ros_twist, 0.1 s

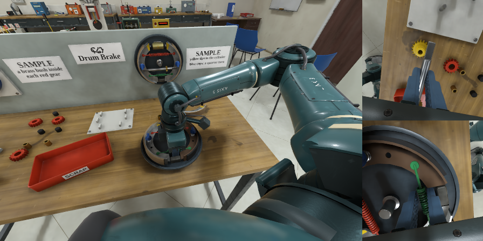R 351 -151 48, 1 0 -100, -95 30 -1, 16. L 544 392 154, 0 0 -100, 96 -30 0, 10. Base. Head -29 43. Camera 102 -40 436, 65 -35 -68, -48 -88 0

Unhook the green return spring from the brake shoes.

right_twist: {linear: {x: 0.000, y: 0.000, z: 0.000}, angular: {x: 0.00, y: 0.00, z: 0.00}}
right_gripper: {position: 0.000}
left_twist: {linear: {x: 0.000, y: 0.000, z: 0.000}, angular: {x: 0.00, y: 0.00, z: 0.00}}
left_gripper: {position: 0.000}
cmd_vel: {linear: {x: 0.000, y: 0.000}, angular: {z: 0.00}}
head: {pan: 0.00, tilt: 0.00}
